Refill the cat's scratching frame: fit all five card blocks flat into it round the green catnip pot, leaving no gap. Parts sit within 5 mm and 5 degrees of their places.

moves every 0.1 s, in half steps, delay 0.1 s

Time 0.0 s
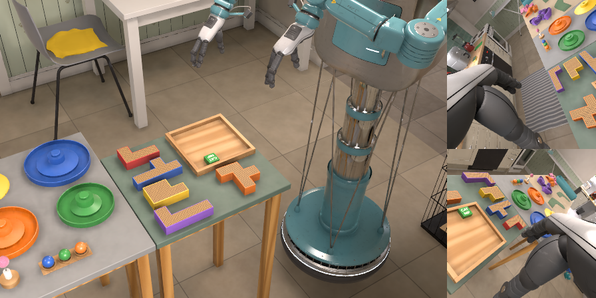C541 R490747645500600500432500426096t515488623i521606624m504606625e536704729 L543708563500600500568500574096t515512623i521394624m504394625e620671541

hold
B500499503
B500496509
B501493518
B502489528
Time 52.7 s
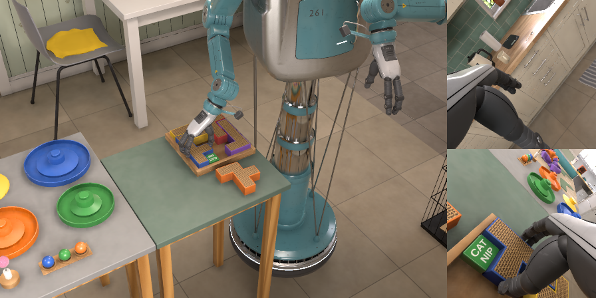C541 R483801590499600502416500446073t515504624i521592626m504592625e496722669 L602708537500600500468500595096t515512623i521394624m504394625e659671594

Rt500499500i500501500m500501500
Rt500499500i500502500m500502500
R500488500t500499500i500502500m500502500e488494500
R502476499500498500500t500498500i500503500m500503500e473488501
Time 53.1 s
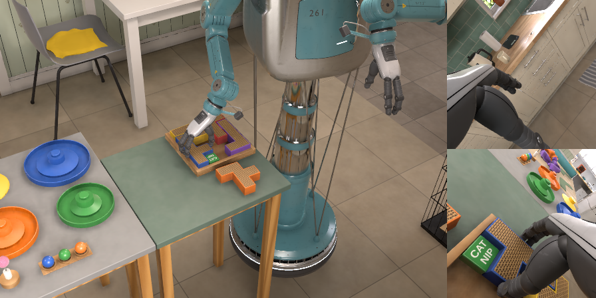C541 R483801590499600502415500447077t515501624i521593626m504594625e495722669 L602708537500600500468500595096t515512623i521394624m504394625e659671594

R505460497500488500500t500491500i500507500m500507500e445474501
R510452494500474500500t500492500m500506500e432464501
R519464489500454500500i500503500m500504500e426458495
R529484482502434499500t501499500
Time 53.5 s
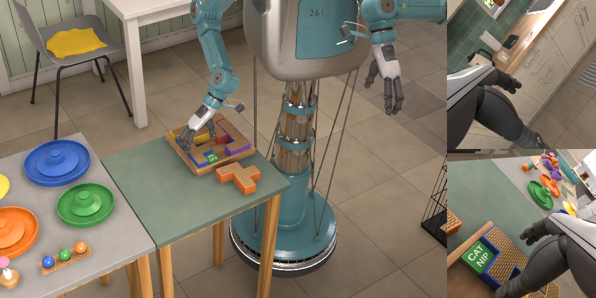C541 R484793589499600501421500439091t514494624i522601626m504600625e485717669 L602708537500600500468500595096t515512623i521394624m504394625e659671594

R534496479502422499500
R536500478499418498500
R534500479499416498500e413454438
R537500480499416498500e411452419
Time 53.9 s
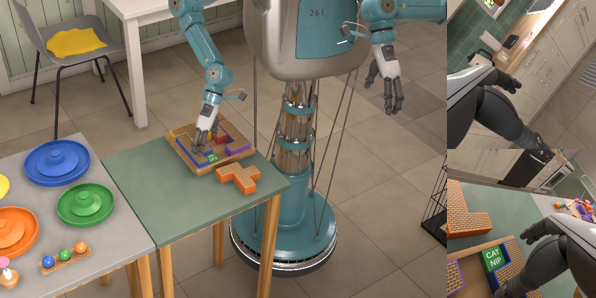C541 R492791585498600501469500405093t515493624i522601626m504601625e464706660 L602708537500600500468500595096t515512623i521394624m504394625e659671594

R536500478500416500500
R536500478502418499500
R535500476502418499500
R535500476501418497500
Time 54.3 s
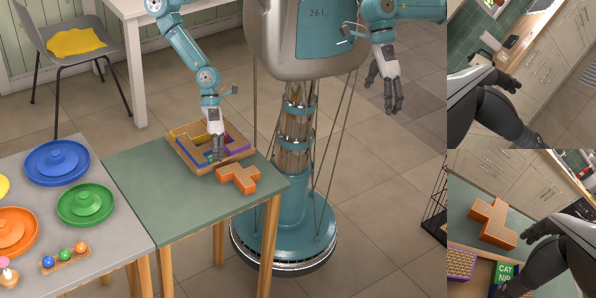C541 R498791581498600500522500402092t515493624i522601626m504601625e452699645 L602708537500600500468500595096t515512623i521394624m504394625e659671594

R536500478501420497500
R534500479499424498500
R523500483500440500500
R514498488500462500500
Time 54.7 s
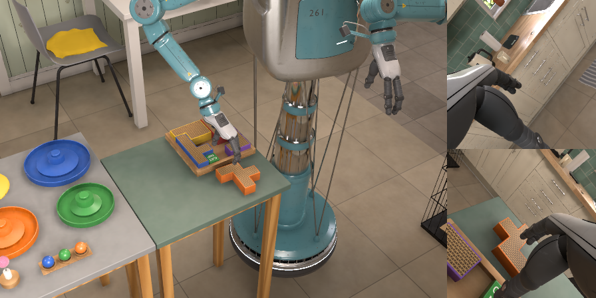C541 R507792576499600498576500435092t515493624i522601626m504601625e446690613 L602708537500600500468500595096t515512623i521394624m504394625e659671594

R511498491502474499500
R510500494502476499500
R510500492500476500500
R511500491500476500500
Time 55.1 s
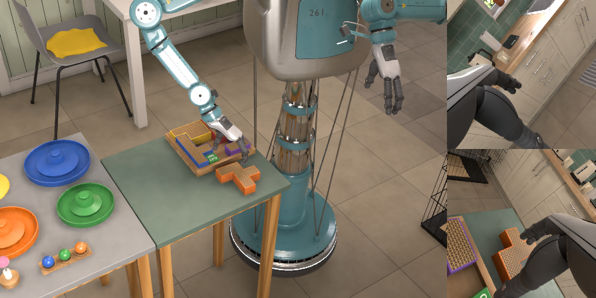C541 R509791574499600499588500452092t515493624i522601626m504601625e447687603 L602708537500600500468500595096t515512623i521394624m504394625e659671594

R510500494500476500500
R510500494500476500500
R510500497502478499500
R509500495502478499500
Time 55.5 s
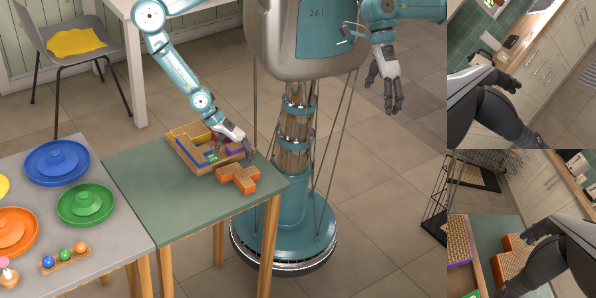C541 R511791573499600498594500466092t515493624i522601626m504601625e449685596 L602708537500600500468500595096t515512623i521394624m504394625e659671594

R509500495500478500500
R508500493500478500500
R509500495500478500500
R509500495501478502500
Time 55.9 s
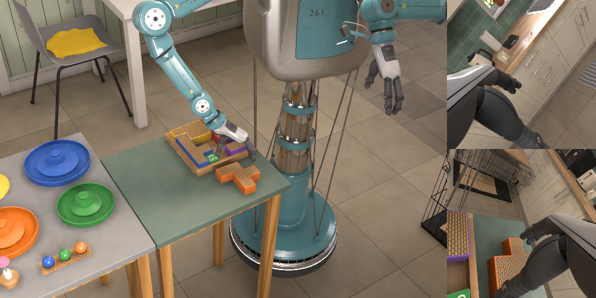C541 R513791571500600498599499484092t515493624i522601626m504601625e454682585 L602708537500600500468500595096t515512623i521394624m504394625e659671594

R515502494501470502500e529492457
R524502486500448500500e552488432
R528504480500432500500e567492424
R528512476500432500500e569506434
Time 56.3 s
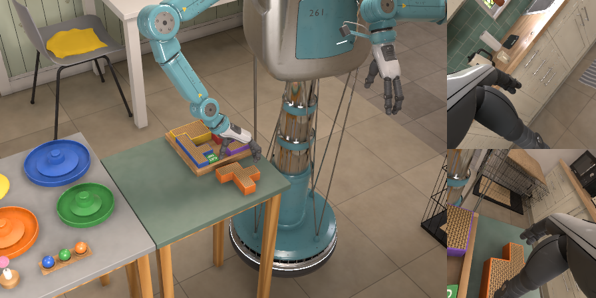C541 R516792570500600498600500507092t515493624i522601626m504601625e460681577 L602708537500600500468500595096t515512623i521394624m504394625e659671594

R524522485501442502500e558522456
R516524491501462502500e539524476
R510518497500480500500e520520491
R504510500
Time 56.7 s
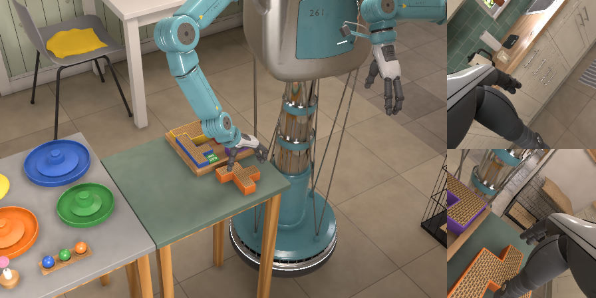C541 R521795566501600499589500546092t515493624i522601626m504601625e472683567 L602708537500600500468500595096t515512623i521394624m504394625e659671594

hold
hold
R500500500
R500502500
R500506500
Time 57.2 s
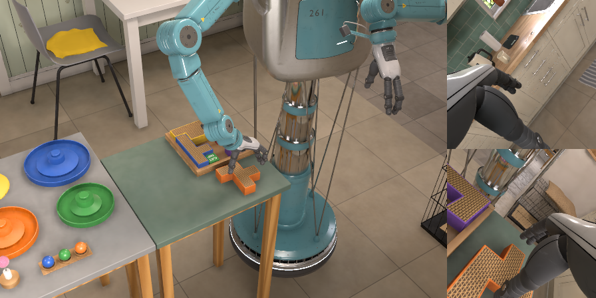C541 R521796566501600499587500549092t515493624i522601626m504601625e473685567 L602708537500600500468500595096t515512623i521394624m504394625e659671594

R500512500501500502500
R500524500503500501500e506524506
R500530500e506532510
R498524501e507524505
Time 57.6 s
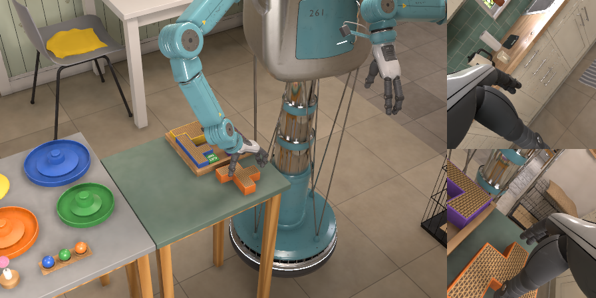C541 R521800566501600500587500549092t515493624i522601626m504601625e474688567 L602708537500600500468500595096t515512623i521394624m504394625e659671594

R500514500e505512502
R501506502501500502500e503506501
hold
R500500500
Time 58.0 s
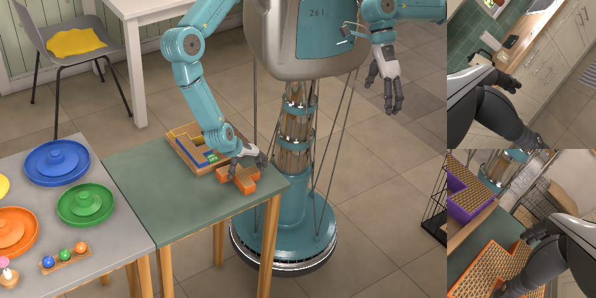C541 R521803567500600500587500549092t515493624i522601626m504601625e475691568 L602708537500600500468500595096t515512623i521394624m504394625e659671594

hold
Rt500504500i500498500m500496500
Rt500509500i500492500m500490500
Rt500511500i500490499m500488500
Rt500510500i500491499m500488500
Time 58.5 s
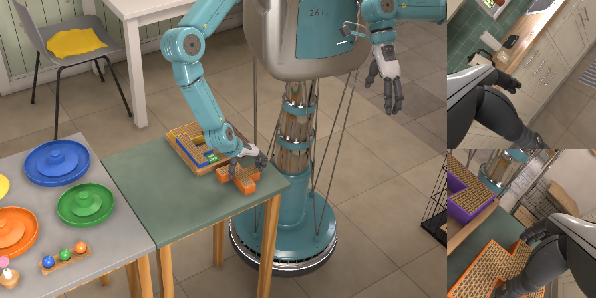C541 R521803566500600500587500549077t516501625i521593626m504593625e475691568 L602708537500600500468500595096t515512623i521394624m504394625e659671594

Rt500503500i500491499m501500500
Rt500507501i499499501m500499500
Rt500519500i499494501m500496499
Rt501529499i499487501m500491499
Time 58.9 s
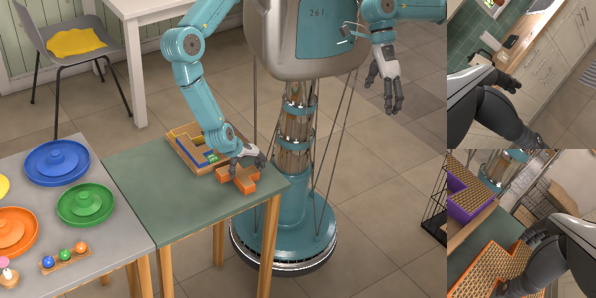C541 R521803566500600500587500549075t515502625i521592626m504592625e475691568 L602708537500600500468500595096t515512623i521394624m504394625e659671594

Ri500484500m500490499
Rt501527498i500482500m500488499
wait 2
R500490500
R500476500
R496450505e468464509
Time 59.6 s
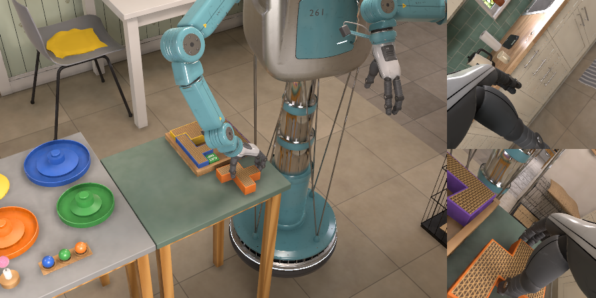C541 R521801566500600500587500549073t516504625i521591626m504592625e474689568 L602708537500600500468500595096t515512623i521394624m504394625e659671594

R492432514e452454520
R480438534e442460535
R465456556500498500500e439470547
R453478576500496500500e441484558
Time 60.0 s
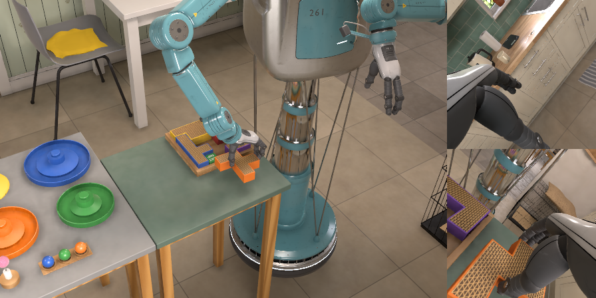C541 R518789572500600500587500549073t516504625i521591626m504592625e462681575 L602708537500600500468500595096t515512623i521394624m504394625e659671594

R447492589502494499500e445492565
R442500594502494499500e451492564
R443502591500494500500
R452506579501494502500
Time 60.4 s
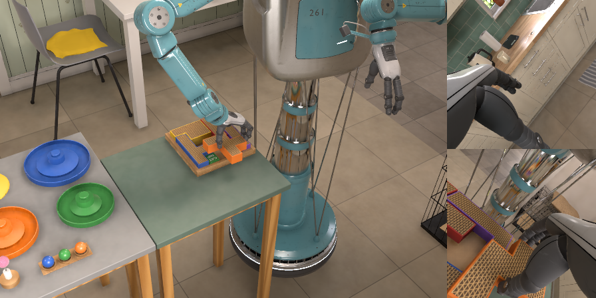C541 R508787587500600500585500552073t516504625i521591626m504592625e454679585 L602708537500600500468500595096t515512623i521394624m504394625e659671594

R463510562
R476514536
R489516517
hold
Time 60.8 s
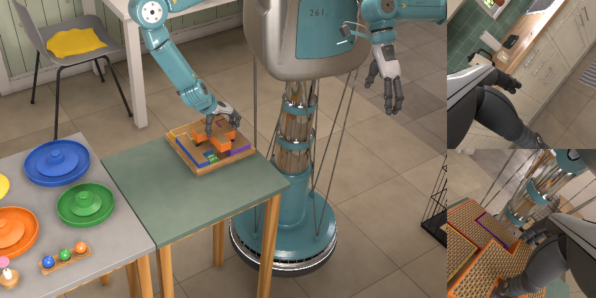C541 R500790601499600500584500554073t516504625i521591626m504592625e451679590 L602708537500600500468500595096t515512623i521394624m504394625e659671594

R500504500
hold
hold
R500502500501498502500
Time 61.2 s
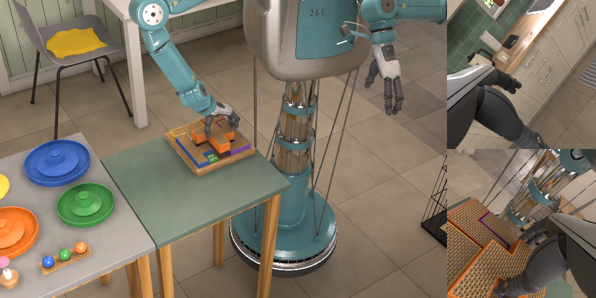C541 R500791601499600501584500554073t516504625i521591626m504592625e451679590 L602708537500600500468500595096t515512623i521394624m504394625e659671594

R501502497
R501506497
R500508500
R500512500
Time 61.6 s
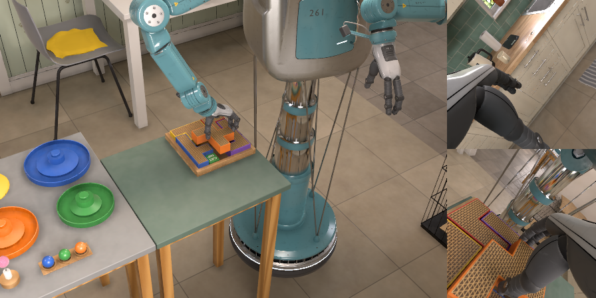C541 R500792601499600501584501555073t516504625i521591626m504592625e451680589 L602708537500600500468500595096t515512623i521394624m504394625e659671594

R500514500
R500514500
R500514500
R501516502
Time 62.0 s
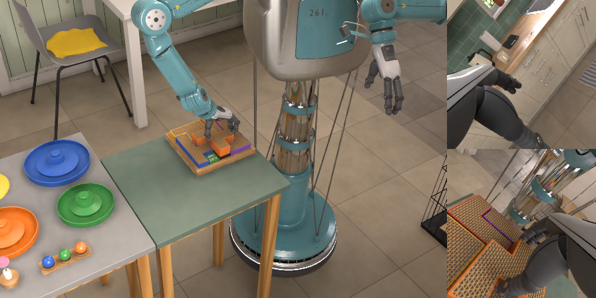C541 R500794601499600501584501555073t516504625i521591626m504592625e452682588 L602708537500600500468500595096t515512623i521394624m504394625e659671594

R500516500
R500510500
R500506500
R500502500499502503500
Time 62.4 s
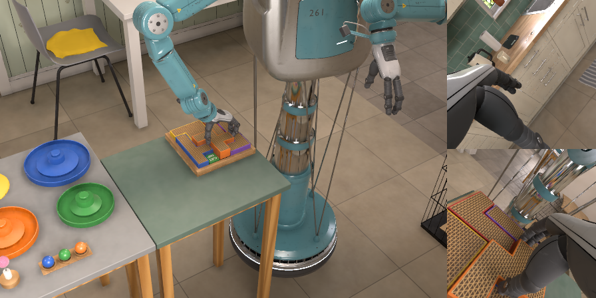C541 R500797601499600501584500555073t516504625i521591626m504592625e454684588 L602708537500600500468500595096t515512623i521394624m504394625e659671594

hold
R499500498500500500500
hold
hold
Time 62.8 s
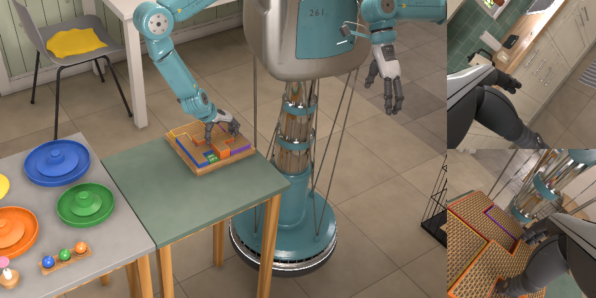C541 R500797601498600501584501555073t516504625i521591626m504592625e454684587 L602708537500600500468500595096t515512623i521394624m504394625e659671594

Rt500520499i500487500m500491499
Rt500507500i500496500m500497500
Rt500499500i500501500m500501500
Rt500499500i500502500m500502500
Rt500499500i500502500m500502500
Rt500499500i500502500m500503500
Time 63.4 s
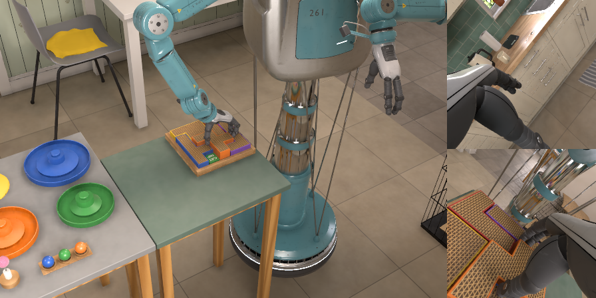C541 R500797601498600501584501555078t515501624i521593626m504593625e454684587 L602708537500600500468500595096t515512623i521394624m504394625e659671594

Rt500495500i500506500m500506500
Rt500493500i500506500m500506500
hold
hold
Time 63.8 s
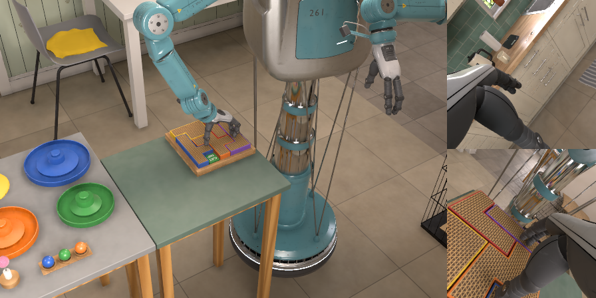C541 R500797601498600501584501555091t515494624i521600625m504600625e454684587 L602708537500600500468500595096t515512623i521394624m504394625e659671594

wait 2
R500498500
R500488500
R496472500500504500500
R484444495500516500500
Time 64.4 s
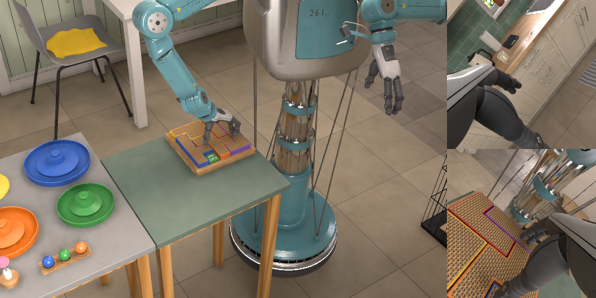C541 R500795601498600501584501554091t515493624i521600625m504600625e452682588 L602708537500600500468500595096t515512623i521394624m504394625e659671594

R469420490500530500500
R446406482499550498500
R427404476499568498500
R422410475499572498500
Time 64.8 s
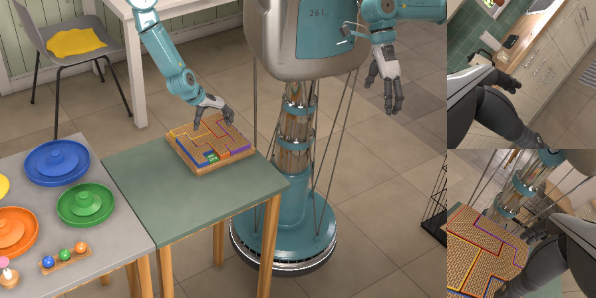C541 R491779598499600501596501529091t515493624i521600625m504600625e445669600 L602708537500600500468500595096t515512623i521394624m504394625e659671594

R432422476497564499500
R455450484499544498500
R475476491500524500500
R490494494500510500500
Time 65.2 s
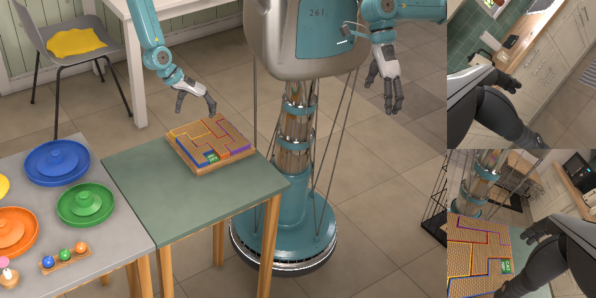C541 R480765594500600501600500491091t515493624i521600625m504600625e441654620 L602708537500600500468500595096t515512623i521394624m504394625e659671594

hold
hold
hold
hold
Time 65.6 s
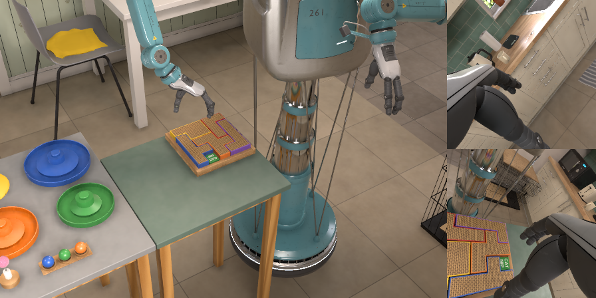C541 R479765594500600501599500488091t515493624i521600625m504600625e441654622 L602708537500600500468500595096t515512623i521394624m504394625e659671594

hold
hold
hold
hold
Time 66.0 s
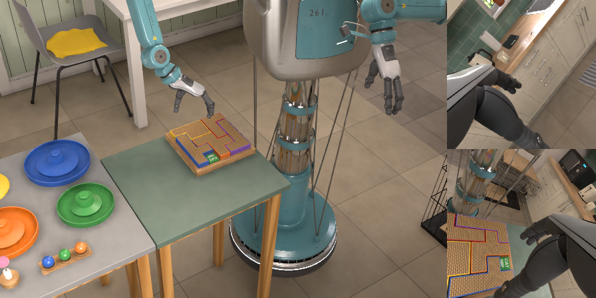C541 R479765594500600501599500488091t515493624i521600625m504600625e441654622 L602708537500600500468500595096t515512623i521394624m504394625e659671594

hold
